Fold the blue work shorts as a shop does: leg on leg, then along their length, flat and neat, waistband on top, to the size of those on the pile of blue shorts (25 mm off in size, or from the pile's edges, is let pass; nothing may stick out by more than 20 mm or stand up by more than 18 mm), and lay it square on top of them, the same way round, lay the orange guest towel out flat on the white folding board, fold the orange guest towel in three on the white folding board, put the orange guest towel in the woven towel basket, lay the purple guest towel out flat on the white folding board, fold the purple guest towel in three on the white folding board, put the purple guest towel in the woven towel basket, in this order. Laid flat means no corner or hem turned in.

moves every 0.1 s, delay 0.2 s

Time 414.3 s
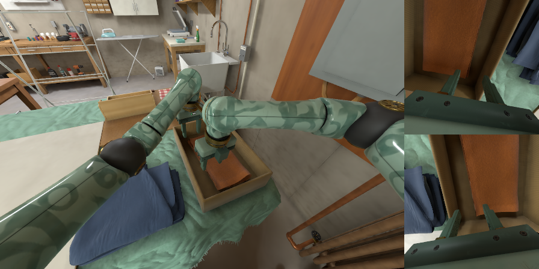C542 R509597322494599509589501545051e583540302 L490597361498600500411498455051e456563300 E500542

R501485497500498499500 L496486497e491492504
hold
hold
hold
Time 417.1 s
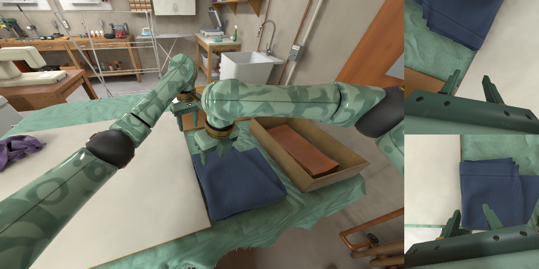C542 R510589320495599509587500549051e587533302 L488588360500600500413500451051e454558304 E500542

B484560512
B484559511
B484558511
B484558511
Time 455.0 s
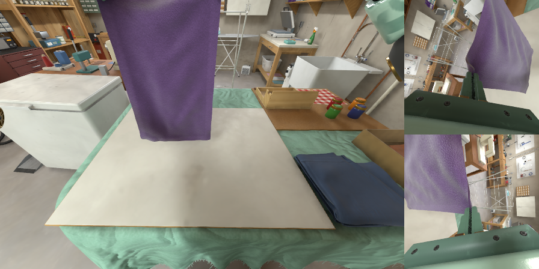C542 R511492369478554581494416554003e573506296 L448493364538549578506583445004e404530296 E500542

R514499519504502500500 L513502523504500500500
R514501519504502500500 L513503523504500500500
R514502518503502500500 L513503523504501500500
R513501517503502500500 L512503522504501500500
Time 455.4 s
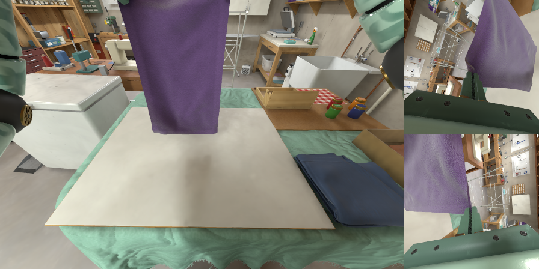C542 R518492378480550584495414550003e574509297 L454494375539546580505585448004e412531300 E500542

R512501517503502500500 L511503520503501500500
R511502516503502500500 L510504519503501501500
R510502516503502500500 L509504519504500501500
R509502515503502500500 L509504518504500500500
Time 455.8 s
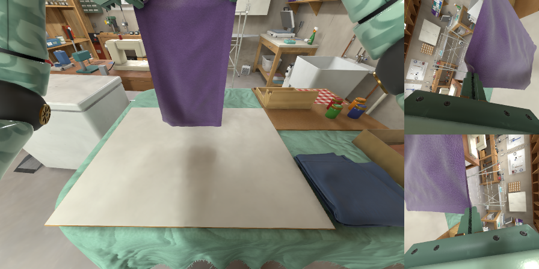C542 R524494387482547587496412547003e574512298 L459496385541543581504588452003e419531302 E500542

R508502514503502501500 L508504517503501500500
R507502514503502501500 L507504516503501500500
R507503514503502500500 L506504515504501500500
R506503513504502500500 L505505514504501500500
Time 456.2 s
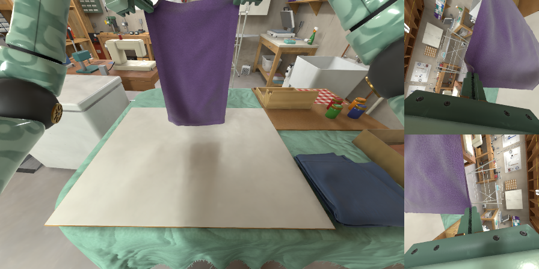C542 R527495393484544589498410544003e574513299 L463498393541540582502589455003e424531303 E500542

R504503512504502500500 L503505514503501500500
R503503511503502500500 L503505513503501501500
R502503511502502500500 L502504511504501501500
R501504511502501500500 L500505511
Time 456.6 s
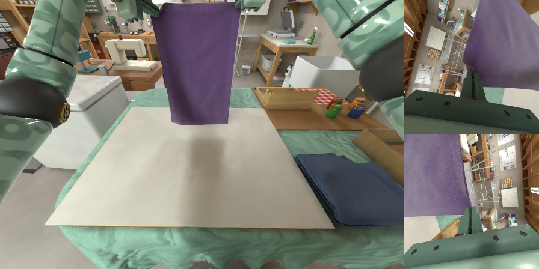C542 R530497399487539591499408539003e572515300 L465500400542536583501591460003e427531304 E500542

R500505510 L499507511
R500506511 L501507511
R500507511 L501507511
R500508510 L499507510
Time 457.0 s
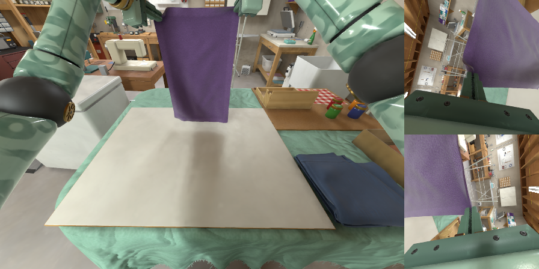C542 R531499405488537592500407537003e569516301 L466504406543534584500593462003e430530304 E500542

R500509509 L499508509
R500509508 L500509508
R500509507 L500510506
R500510504 L499510504
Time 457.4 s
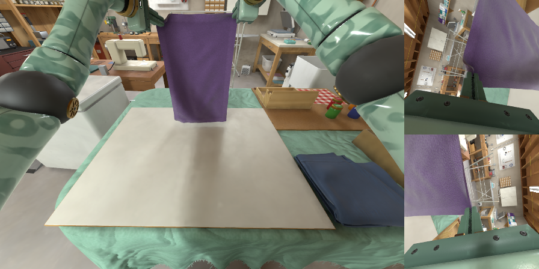C542 R531504410488537592500407537003e565517301 L466508411543534584500593462003e433528304 E500542

R500510502 L499510503
R500506501 L500506501
R500501500
hold
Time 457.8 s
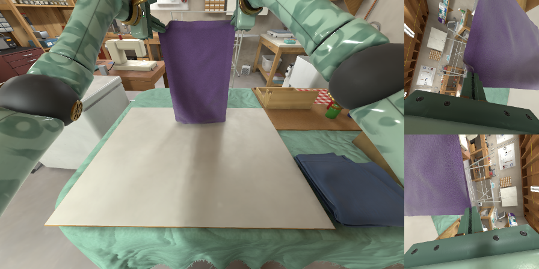C542 R530508412488537592500407537003e564519302 L465512413543534584500593463003e434529304 E500542

hold
hold
hold
hold
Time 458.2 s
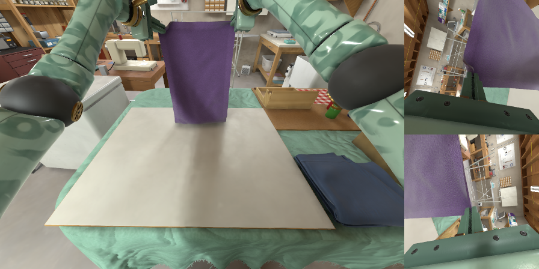C542 R530508412488537592500407537003e564519302 L465513413543534584500593462003e433530304 E500542

R500498498
hold
hold
hold
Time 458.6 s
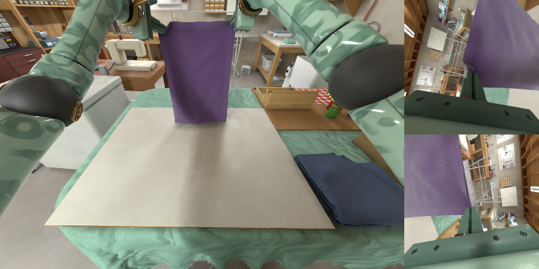C542 R530508412488537592500407537003e564519302 L465513413543534584500593462003e433530304 E500542

hold
hold
hold
hold
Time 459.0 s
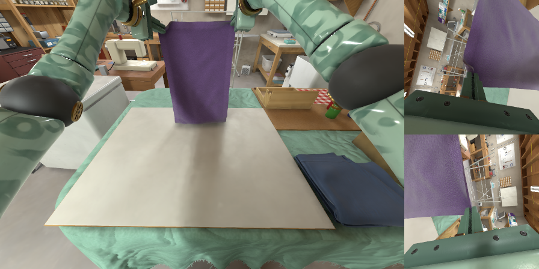C542 R530508412488537592500407537003e564519302 L465513413543534584500593462003e433530304 E500542

hold
hold
hold
hold
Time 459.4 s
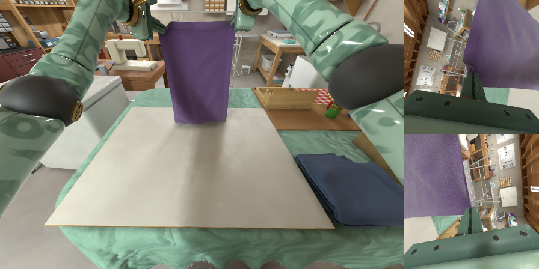C542 R530508412488537592500407537003e564519302 L465513413543534584500593462003e433530304 E500542

hold
hold
hold
hold
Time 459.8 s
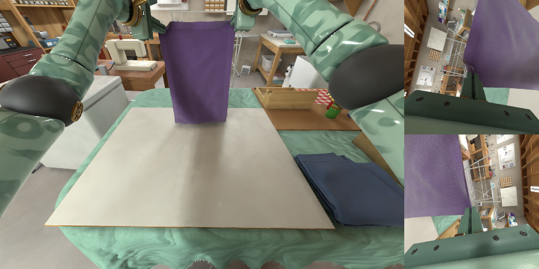C542 R530508412488537592500407537003e564519302 L465513413543534584500593462003e433530304 E500542

hold
hold
hold
hold
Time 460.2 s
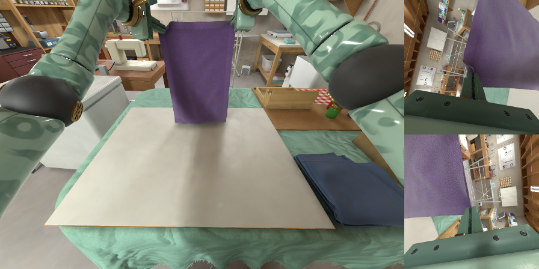C542 R530508412488537592500407537003e564519302 L465513413543534584500593462003e433530304 E500542

hold
hold
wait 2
R501505497498500500500 L500505497498501500500
R501511495496500500500 L500511495496502500500
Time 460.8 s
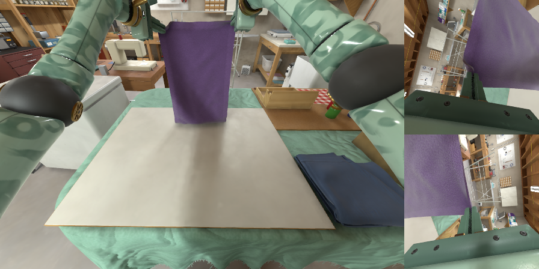C542 R530508412488537592500407537003e564519302 L465513413543534584500593462003e433530304 E500542

R500515493496500500500 L500515492496502501500
R499516490496500500500 L500516489496502501500
R501516487495500500500e517506500 L500517487496502501500
R501517484495500500500e518508500 L501516485496502501500
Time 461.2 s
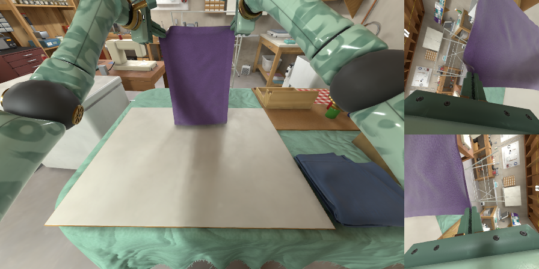C542 R530513410488541590500409541003e566522302 L465517411544538581499591458003e432533305 E500542

R501517483495500500500e516511500 L501517484495502501500
R500518483495500500500e516510499 L500518483495503501500
R500518483495500500500 L500519483495503501500
R500519483495500500500 L500519483495502501500
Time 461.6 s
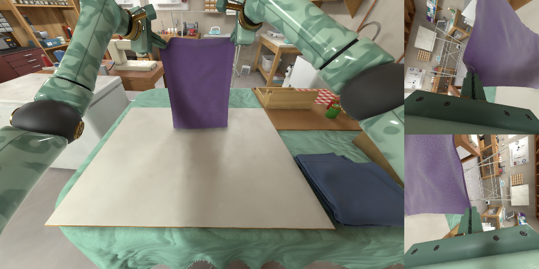C542 R531521404489547587500412548003e574526302 L466525405546544578497588453003e427542304 E500542

R501518483496500500500 L500518483495502501500
R501519483495500500500 L501518483495502502500
R500519482495500500500 L500518482496502502500
R500520481495500500500 L500519481496502502500
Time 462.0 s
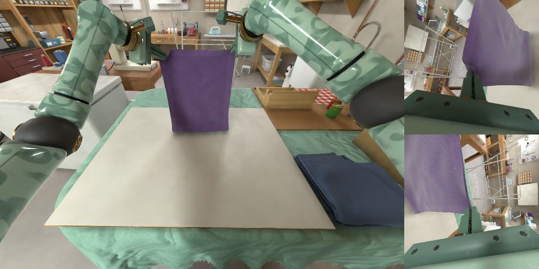C542 R531529397489553584500415553003e581530302 L466533398547549573494584447003e422550303 E500542

R501520481495500500500 L500519481495502502500
R501521479495500500500 L501519480495502502500
R500521478495499499500 L500520479496502502500
R500522478495499499500 L500520478496502502500
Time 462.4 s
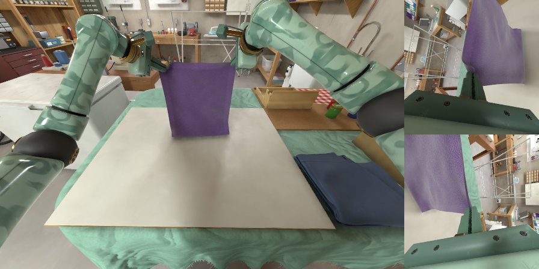C542 R531538389489559580500420559003e587534300 L466542390548555568490581442003e418557300 E500542

R500522478495500500500 L500520478495502502500
R501522478495500500500 L501521478495502502500
R501522477495500500500 L501521478495502502500
R500521477495500500500 L500520478495501502500
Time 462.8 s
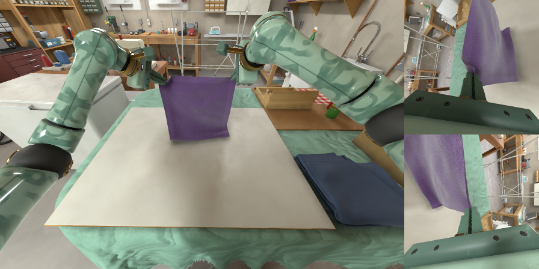C542 R531547380488564576499423564003e592538298 L466550382548560564487577438003e413564297 E500542

R500522477495500500500 L500520477495502502500
R501522477495500500500 L500520478496502503500e493512490
R500522477495500500500 L500520478496502503500
R500522477495500500500 L500520478495502502500
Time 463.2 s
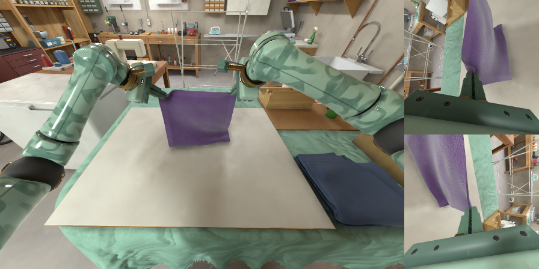C542 R531557371488569572500428569003e597542296 L466559372547566559483572433003e408569292 E500542

R500521478495500499500 L501521478495502502500
R501522478495500499500 L501521478496502503500
R501522477495500500500 L500521478496502504500
R500522476495500500500 L500521477496502504500
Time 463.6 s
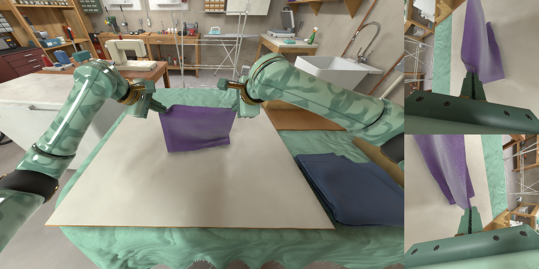C542 R531568359489574566499434575003e601545294 L466570362546572553478566428003e404574288 E500542

R500523476495500500500 L501522476496501503500
R501523476495500500500 L500522476496501503500
R501522476495500500500 L500521477496502503500
R501522476495500500500 L500521477496502504500e495509490
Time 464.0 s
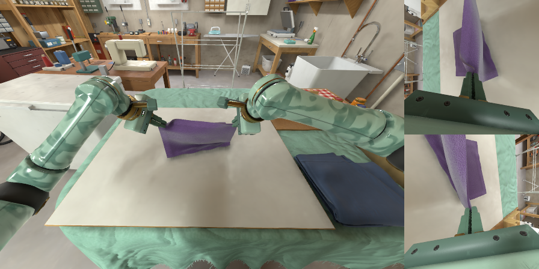C542 R531578349489579561499439579003e604549292 L466580352543577548474561426003e399578283 E500542

R500522476495500500500 L501522477496502504500
R500521477495500500500 L500520478496502503500
R500520478495500499500 L500519479496502503500
R500519479495500499500 L501518480496502504500
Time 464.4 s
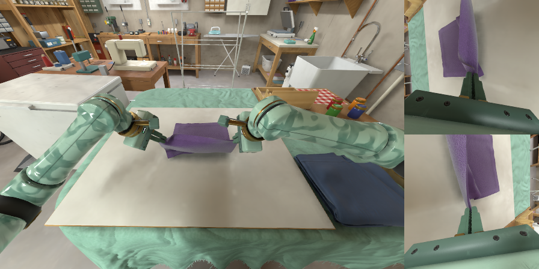C542 R531588339488583555500445583003e607552289 L466590341540581542469556423003e397581278 E500542

R501518480495500500500 L500517481496502504500
R501516481496500500500 L500516482496502503500
R500515482496500500500 L500514482496502503500
R500515483495500500500 L500513484497501504500
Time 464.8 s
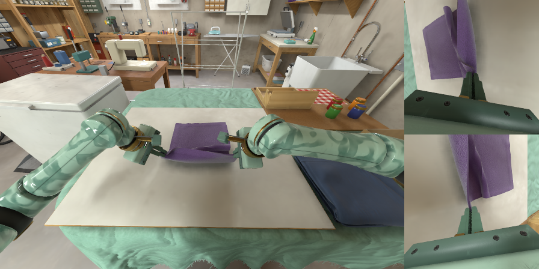C542 R531597329489587549499451587003e608556288 L466598333537585537464550421003e394583274 E500542

R501515484496500500500 L501512485497501503500
R501514485496500500500 L501512486497502503500
R500513485496500500500 L500512486497502503500
R500512485496500499500 L500512486497502503500
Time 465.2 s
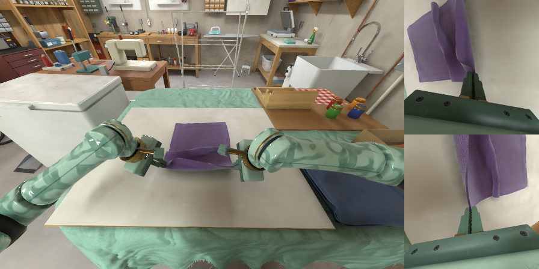C542 R532604322489589544499456590003e609559286 L467604326533589532460544420003e393584271 E500542

R500512486496500499500 L500511487497502503500e501505496
R500511487496500500500 L500509488497502503500
R500510487496500500500 L500508488497502504500
R501509487496500500500 L500508487497502504500
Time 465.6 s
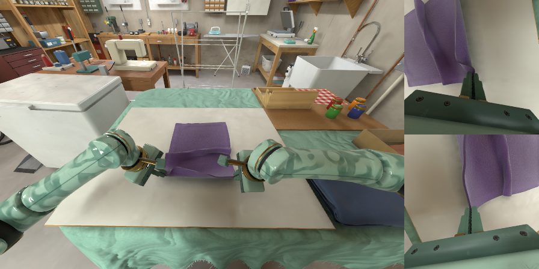C542 R532610316489592538499462592003e609561285 L467610320530591527456539419003e392586270 E500542

R500508487496500500500 L500508488497502503500
R500507487496500500500 L500507488497502503500
R500507487497500500500 L500506488
R501506488498500500500 L500505488499501501500
